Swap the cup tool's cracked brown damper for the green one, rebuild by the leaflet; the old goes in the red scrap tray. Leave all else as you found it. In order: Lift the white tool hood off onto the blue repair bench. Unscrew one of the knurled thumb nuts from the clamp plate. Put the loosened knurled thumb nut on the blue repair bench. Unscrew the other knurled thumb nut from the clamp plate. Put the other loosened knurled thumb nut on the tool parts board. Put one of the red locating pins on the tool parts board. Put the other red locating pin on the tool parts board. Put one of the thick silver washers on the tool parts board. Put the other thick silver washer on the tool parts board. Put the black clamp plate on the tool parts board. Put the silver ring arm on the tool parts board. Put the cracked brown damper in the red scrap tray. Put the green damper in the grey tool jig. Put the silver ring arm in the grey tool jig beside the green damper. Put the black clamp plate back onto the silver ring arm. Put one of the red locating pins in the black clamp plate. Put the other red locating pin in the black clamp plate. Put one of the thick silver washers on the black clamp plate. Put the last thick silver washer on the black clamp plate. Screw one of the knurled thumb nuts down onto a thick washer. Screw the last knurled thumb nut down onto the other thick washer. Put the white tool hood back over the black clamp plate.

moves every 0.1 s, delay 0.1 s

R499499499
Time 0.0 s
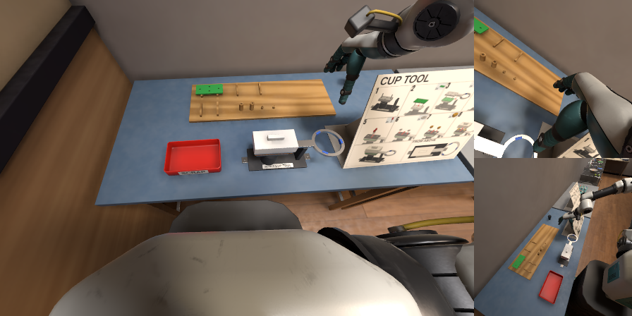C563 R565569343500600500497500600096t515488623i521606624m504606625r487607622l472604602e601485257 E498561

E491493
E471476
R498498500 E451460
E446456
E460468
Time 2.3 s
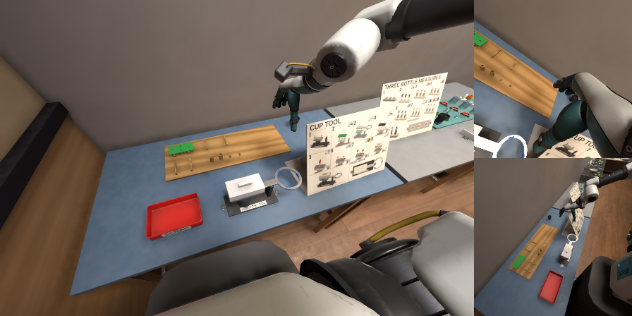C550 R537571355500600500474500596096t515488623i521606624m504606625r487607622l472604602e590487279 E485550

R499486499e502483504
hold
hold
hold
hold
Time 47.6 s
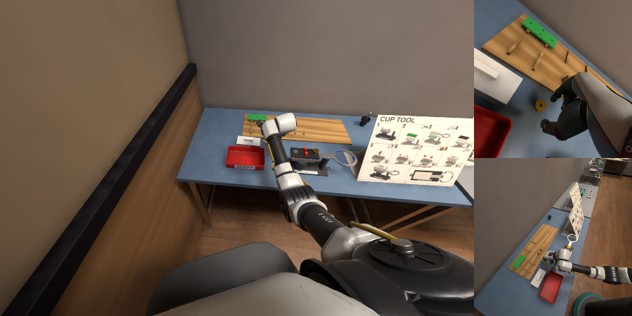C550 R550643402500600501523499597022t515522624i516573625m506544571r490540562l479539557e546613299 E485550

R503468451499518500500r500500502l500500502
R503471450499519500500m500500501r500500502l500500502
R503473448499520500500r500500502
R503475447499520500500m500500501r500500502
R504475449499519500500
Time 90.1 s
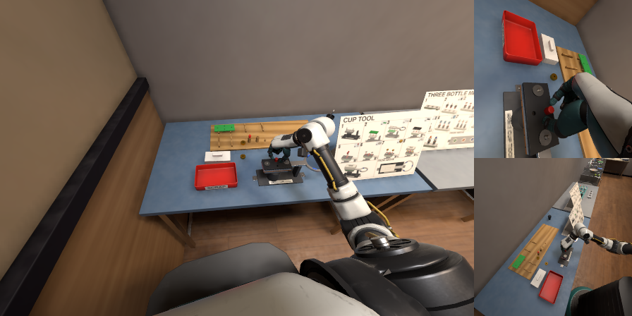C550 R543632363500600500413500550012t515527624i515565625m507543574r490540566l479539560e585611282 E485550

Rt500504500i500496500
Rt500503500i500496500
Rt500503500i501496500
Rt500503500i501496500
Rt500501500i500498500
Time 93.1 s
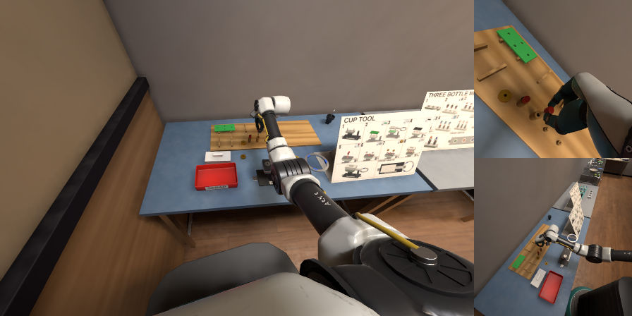C550 R529637417499600500465500594003t515534624i516558625m507545563r490543556l478541551e538595316 E485550

hold
hold
R499499499501500499500
hold
R499500499
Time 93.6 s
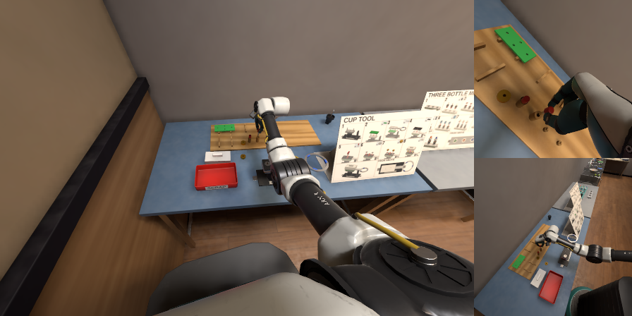C550 R529638418500600501465499594003t515534624i516558625m507545563r490543556l478541551e538595316 E485550

R500502499501500500500
R500504499
R500504498
R499504498
R499504498
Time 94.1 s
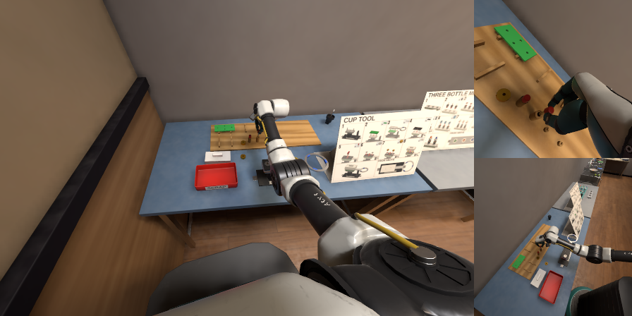C550 R529640418500600502465498594003t515534624i516558625m507545563r490543556l478541551e538596315 E485550

R499504499
R499504499
R499504499
R499504498
R499504498
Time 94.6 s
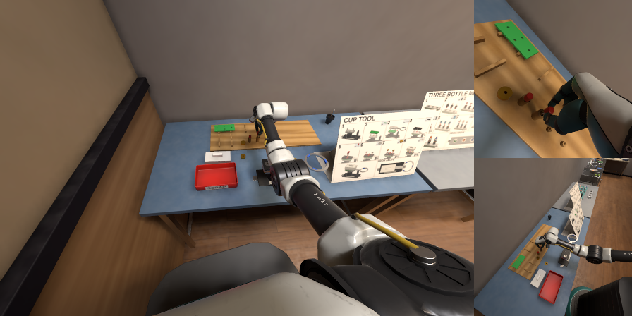C550 R529643418500600502465499594003t515534624i516558625m507545563r490543556l478541551e538596315 E485550

R499504498
R499504499
R500504499
R500504499
R500504498
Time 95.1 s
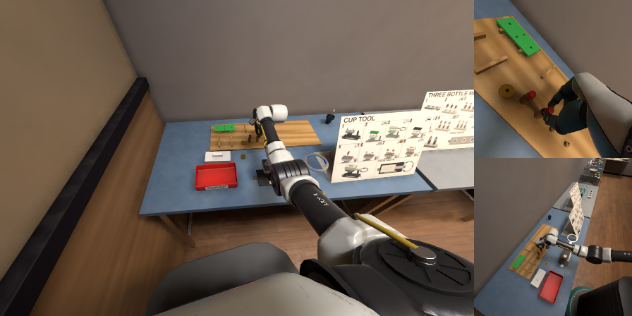C550 R529646418500600502465498594003t515534624i516558625m507545563r490543556l478541551e538596315 E485550

R499503498
hold
R499498499
hold
hold
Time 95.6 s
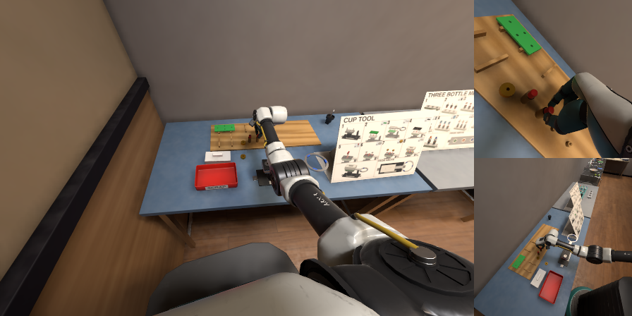C550 R529647418500600502465498594003t515534624i516558625m507545563r490543556l478541551e538596316 E485550

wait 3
Rt501505499i501496499
Rt500501500i500499500
Rt500499500i500502500
R500496498t500497500i499503500
R500487498t500494500i499507500m500500501r500499501l500500501
R500477495m500500504r500497503l500500503
R500478482499502500500t500497500m500499504r500498506l500499503
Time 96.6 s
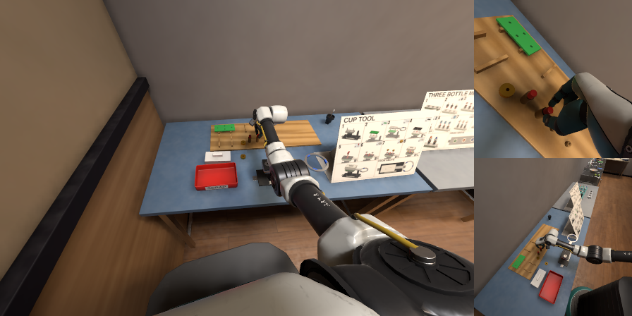C550 R529644418500600502465498594011t515529625i515563625m507545564r490542557l478541552e538597315 E485550

R501487467499504500500m499499507r500499506l501498505
R501496462499505500500m499500505r500500503l500499503
R501500467499504499500m499501504r500500502l500500503
R500500480m500500502r500500502l500500502
R499500491499501500500m500500502
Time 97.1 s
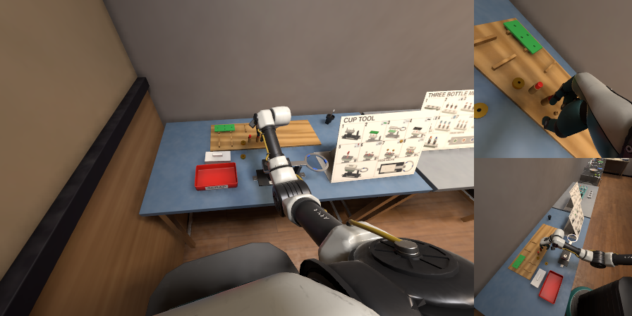C550 R530640404501600501471499596013t515527624i515566626m506544571r490540563l478540557e541610303 E485550

Rm500500502r500500502l500500501
Rm500500502
Rl501500501
hold
hold
Rl500499500
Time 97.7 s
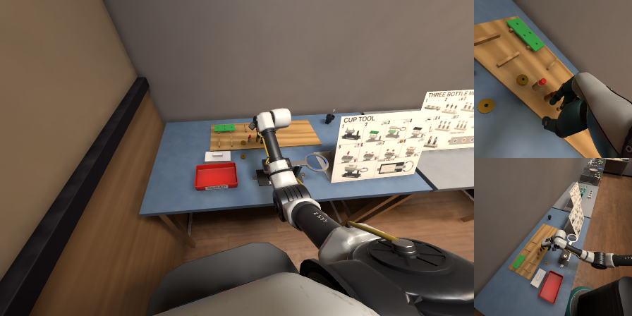C550 R530641403500600500472500596013t515527624i515566626m506543574r490540566l479539559e541610303 E485550

R500498498
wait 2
R499498499
hold
Ri500501500
Rt500493501i499509501
Rt500480502i499523502
Rt500469500i500532499
Rt500470497i501528496
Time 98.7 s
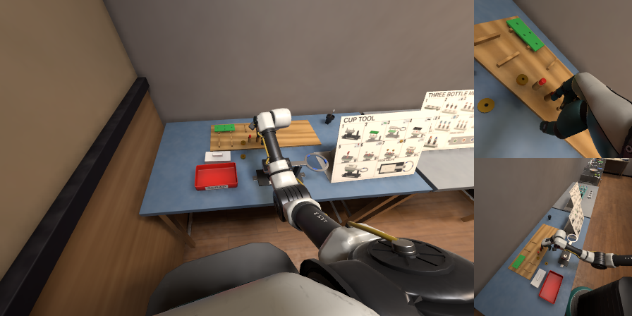C550 R530641403500600500472500596044t515507626i514590627m506543574r490540566l479539559e541610303 E485550

Rt500480496
Rt500491498
hold
hold
R499497497t500503501i500498501
R500494490500501500500t500511501i500483499
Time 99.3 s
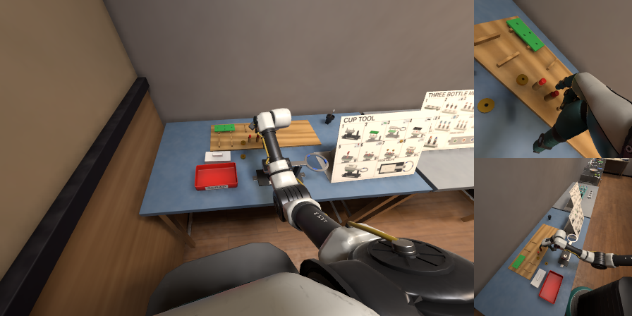C550 R530641403500600500472500596072t515488623i515606623m506543574r490540566l479539559e541610303 E485550

R500491482500502500500t500511501i500482498
R500489476500503500500t500511500i500487494
R500489474500503500500t501509495i501488484
R501489474500503500500t500511488i501489486
R501489475500503500500t501512483i501490491
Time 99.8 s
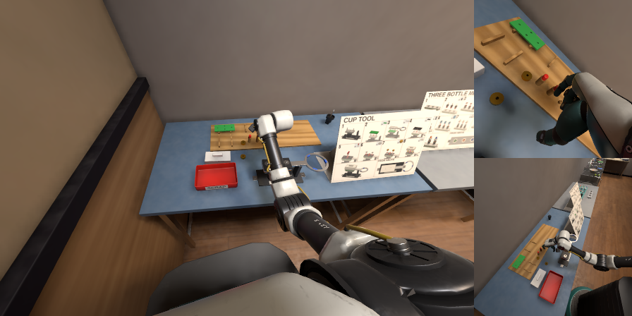C550 R531637394500600500476500597040t515506622i516579612m506543574r490540566l479539559e543616295 E485550

R500489475500503500500t501511487i500498498
R500488475499503500500t501510494i501498500
R501488475499503500500t499501500i500497499m500500499
R501489474500503500500t500502500i500496500m500500501
R500491473500503500500t500503499m500500501
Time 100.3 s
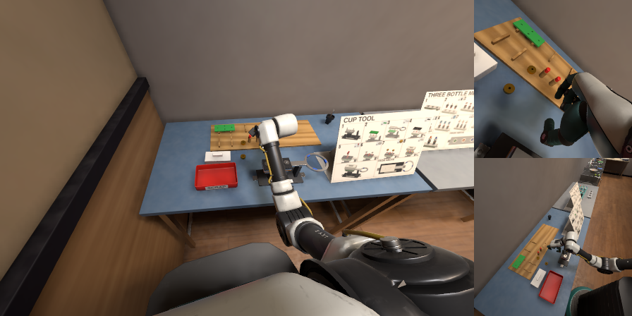C550 R531632381500600501481499598024t516519608i517572607m506544574r490540566l479539559e543621287 E485550

R500493473500503500500t501503499i500500501
R500495473499503500500t500501499i500498499m500500499
R501497473499504499500t500501500i500500499m500500499
R501498473t500501499i500498499
R500499473500503500500t501501500i500501501
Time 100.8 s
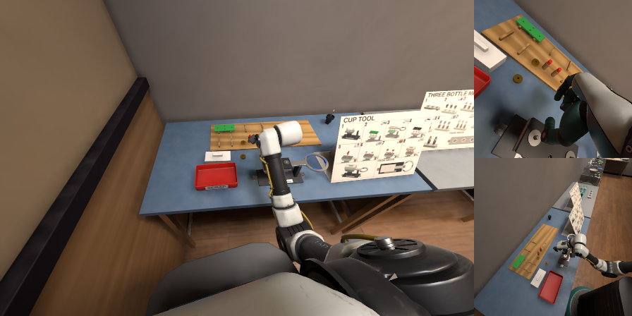C550 R532630368500600500487500599019t516523607i517570607m506543574r490540566l479539559e542626278 E485550

R500501476500503500500m500500501
R500502479499503500500
R500502487
hold
R499499499500500500500
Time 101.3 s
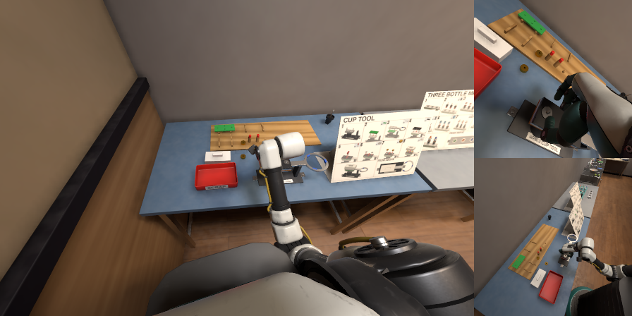C550 R533631359500600500491500600019t517523606i517571608m506543575r490540566l479539559e541628271 E485550

hold
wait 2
R499499500
R498499500
R498499500
hold
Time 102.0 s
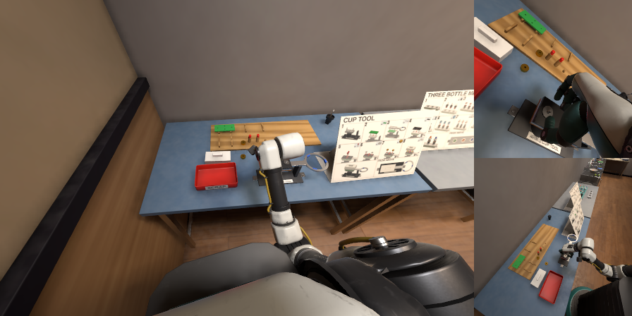C550 R532631359500600500491500600019t517523606i517571608m506543575r490540566l479539559e540628271 E485550

R499499500
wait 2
R500504499
R500510499
R500513499
R500511500
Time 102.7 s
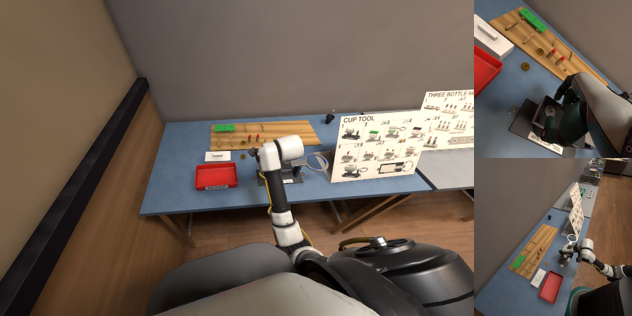C550 R533634359500600500491500600019t517523606i517571608m506543575r490540566l479539559e541629269 E485550

hold
R499501499
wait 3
R499499500
R499501500
hold
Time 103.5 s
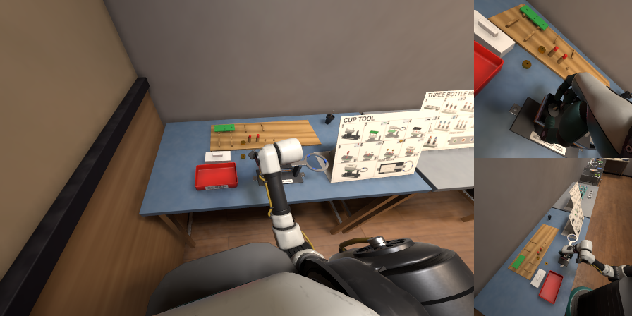C550 R533636359500600500491500600019t517523606i517570608m506543575r490540566l479539559e542629268 E485550

R499501499
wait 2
Rt500505500i500495501
R499500499
hold
Rt500502500i500495500
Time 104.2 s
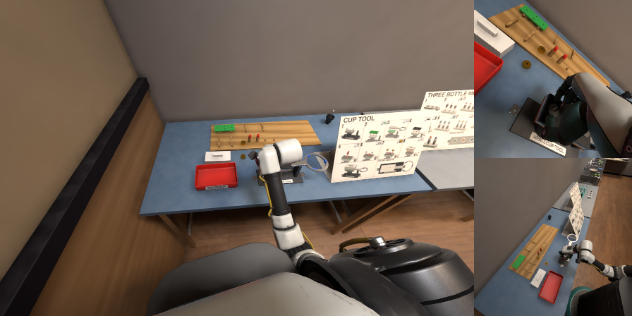C550 R533637359500600500491500600013t517527607i517566608m506543575r490540566l479539559e542629268 E485550

hold
Rt500502500i500495500
Rt500499500i500499500
Rt500501499i500498499m500500498r500500499l500500499
Rt500503498i500497498m500500497r500500497l501500497
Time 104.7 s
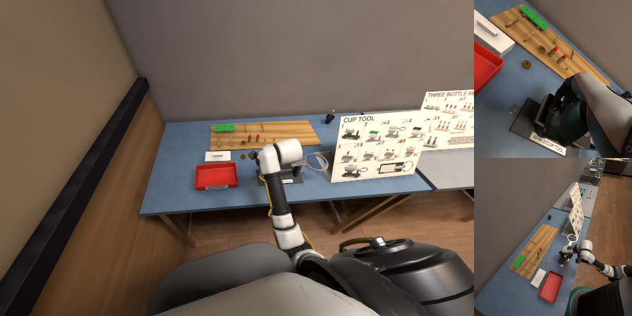C550 R533637359500600500491500600010t517528607i518563608m506543575r490540566l479539559e542629268 E485550

Rm500500497
Rt500504499i501495499m500500497r500500497l501501497
Rm500500497r500500497
Rm500500497r500500497l500500498
Rt500503498m500500497r500500497l500500498
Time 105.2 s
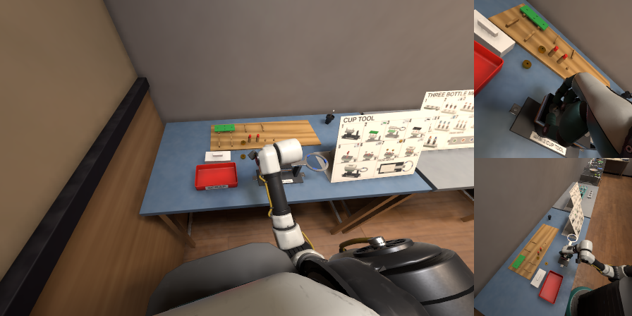C550 R533637359500600500491500600009t518529607i518563608m506544569r490540561l479540555e542629268 E485550

hold
Rm500500497r500501498l500501498
R499496499
R499493499
R499490500m500501498r499501499l500501499
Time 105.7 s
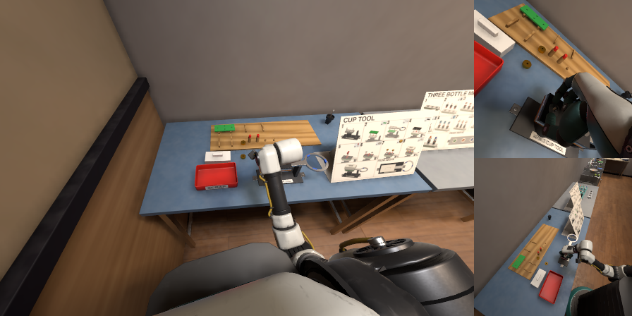C550 R533636359500600500491500600009t518529607i518563608m506544565r491541558l479540552e542629268 E485550

R499489500
R499488499
R500488500
R504486506
R510486514500501500500
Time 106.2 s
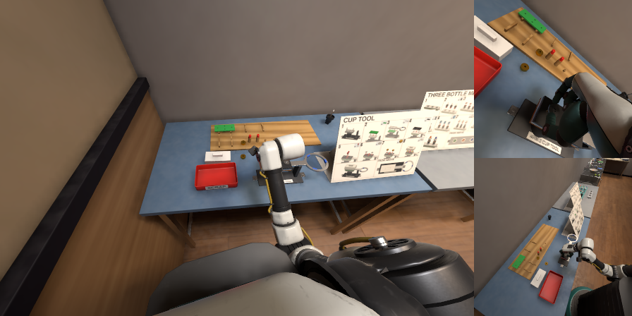C550 R534630360500600500491500600009t518530607i518563608m506545563r490542557l478541551e542628272 E485550

R520495526
R528506537500502501500
R534513543
R535515545501502502500
R533519543501502502500
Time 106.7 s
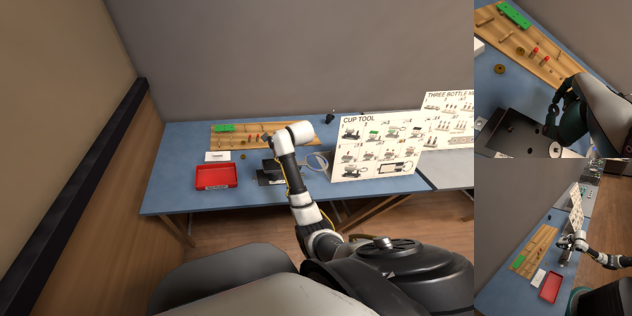C550 R547634378499600499493501600009t518530607i518563608m506545563r490542557l478541551e560621284 E485550

R532523541501502501500
R531527539501502501500
R530529539501502501500
R530531538
R527529536501502500500
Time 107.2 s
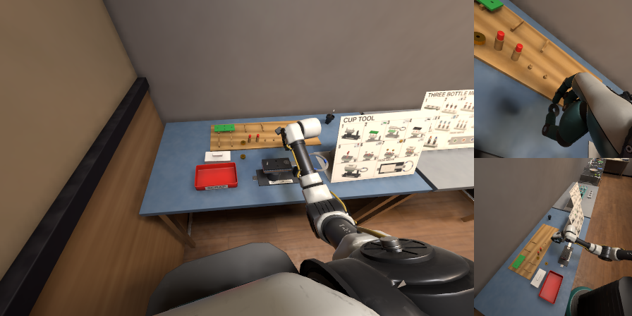C550 R565649400496600499497501600009t518530606i518563608m506545563r490542557l478541551e564612296 E485550

R522523528
R515516520501501500500
R508508510
hold
hold
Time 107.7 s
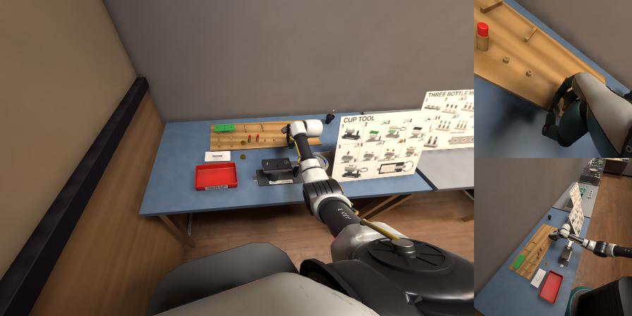C550 R570656408495600499498501600009t518530606i518563608m506545563r490542557l478541551e562605304 E485550

hold
R498498499501500500500
hold
R499498499
B501496504
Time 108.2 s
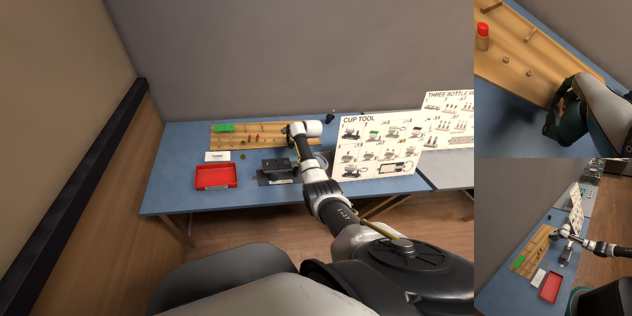C550 R570656408496600500498500600009t518530606i518563608m506545563r490542557l478541551e562606304 E485550

B504487515
B507478525
Rt500502499i501494497r500501499 B507477526
B504486516
hold
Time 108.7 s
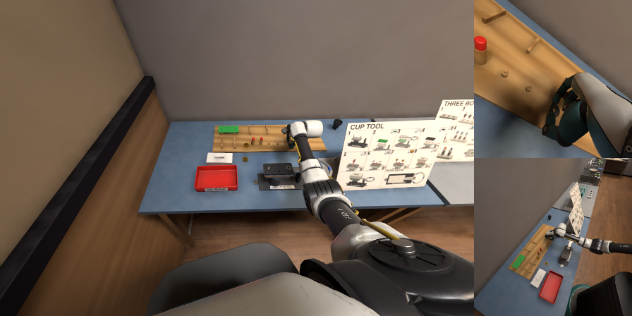C550 R570657407495600500498500600009t518529607i518563608m506545563r490542557l478541551e560605303 E485550

hold
hold
hold
hold
hold
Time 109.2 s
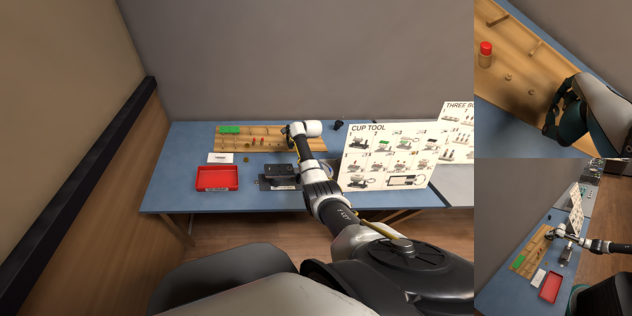C550 R571655408496600500498500600009t518529607i518562608m506545563r490542556l478541551e563606305 E485550

hold
hold
hold
hold
R498503498
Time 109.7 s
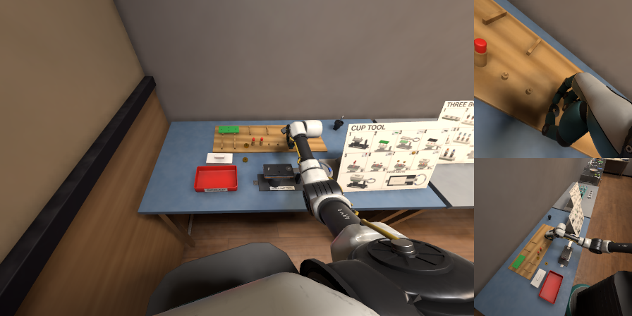C550 R570655408496600500498500600009t518529607i518562608m506545563r490542556l478541551e562606304 E485550

R497508499500500499500
R496510499
R496508499
R497504498
R499500498
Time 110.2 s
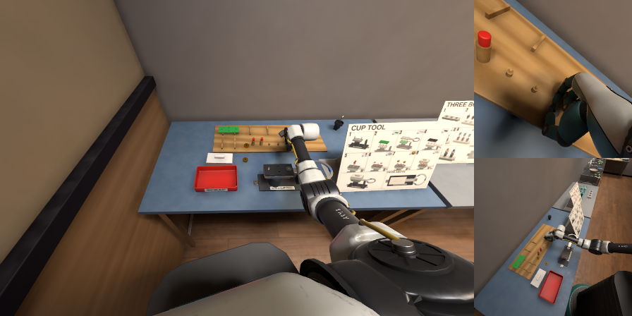C550 R569660408496600500498500600009t518529607i518562608m506545563r490542556l478541551e560606304 E485550

hold
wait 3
R501498498
hold
hold
hold
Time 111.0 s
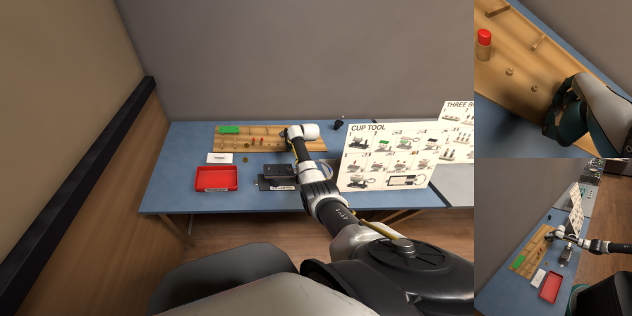C550 R569660408496600500498500600009t518529607i518562608m506545563r490542556l478541551e560606304 E485550

Rt499502499i500496498
Rt500501499i500499499
Rt500499500i500501500
Rt500496500i500503500
Rt500494501i500505500
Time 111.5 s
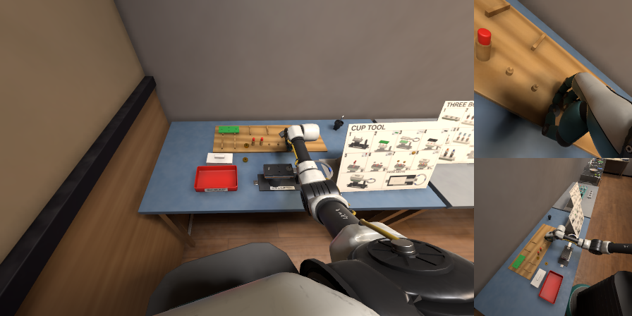C550 R569660408497600500498500600011t518528607i518564608m506545563r490542556l478541551e560606304 E485550

R499496498t499495500i499507500m500499505r500499502l500499502
R498486496m500500506r500498506l500498505
R497475492t499499499m500500506r500500505l500499504
R494470479500500499500m500500506r500500503
R490470465r500500502l501500502
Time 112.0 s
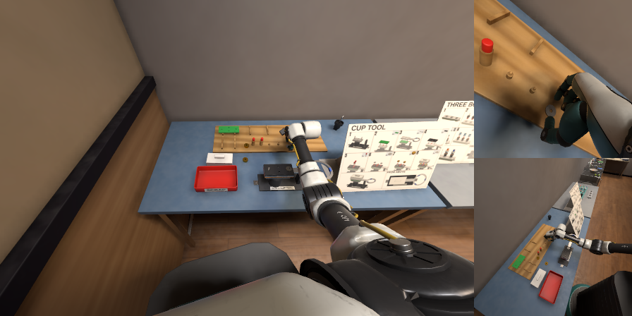C550 R569653404497600500498500600019t517523606i517571608m506544571r490541562l478540556e563609300 E485550

R488471455r500500502
R487470452m500500501r500500502l500500502
R485471450499499499500r500500502l500500502
R485471450
R485471450r500499501
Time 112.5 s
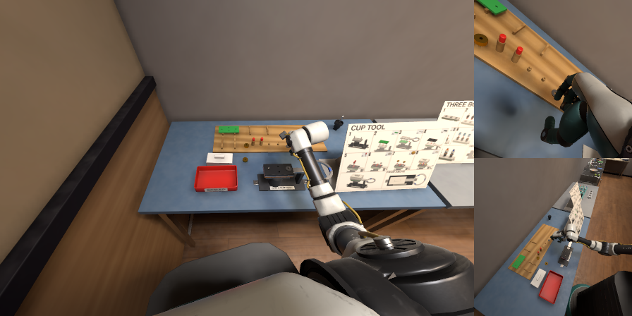C550 R562639381499600501498499600019t517523606i517571608m506544574r490541565l478540559e574617282 E485550

R485472450499500500500r500499501
R485478449
R485485449499500499500
R487493456
R489500467
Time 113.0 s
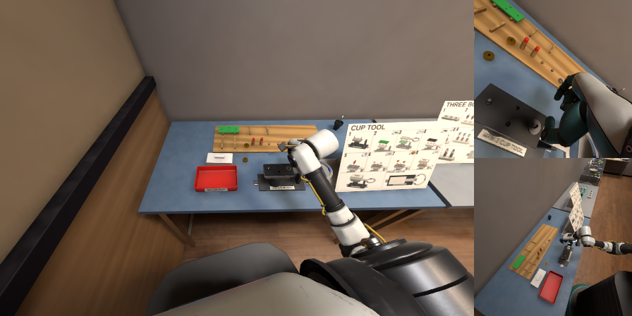C550 R556630357500600501498499600019t517523606i517571608m506544574r490540566l478540559e584618266 E485550

R493503481
hold
hold
R498499501500500500500
hold
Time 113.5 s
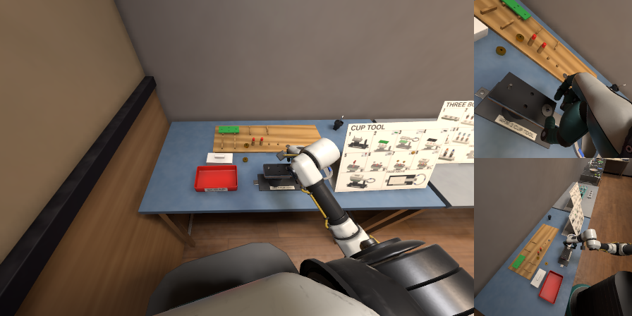C550 R555631352500600500498500600019t517523606i517571608m506544574r490540566l478540559e584619262 E485550

hold
R498505501
R497511502
R497514502
R498512501
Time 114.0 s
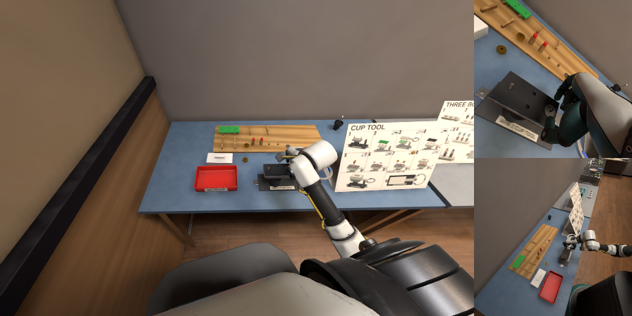C550 R554634353500600500498500600019t517523606i517571608m506544574r490540566l478540559e581621261 E485550

hold
R499502500
hold
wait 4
R498499501
R497499501
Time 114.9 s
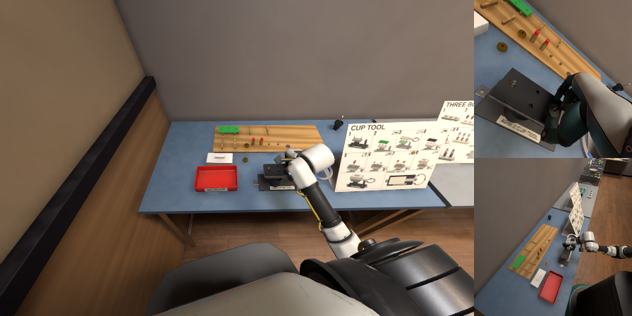C550 R554636353500600500498500600019t517523606i517571608m506544574r490540566l478540559e580622260 E485550

hold
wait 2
R499499500
R499501500
hold
hold
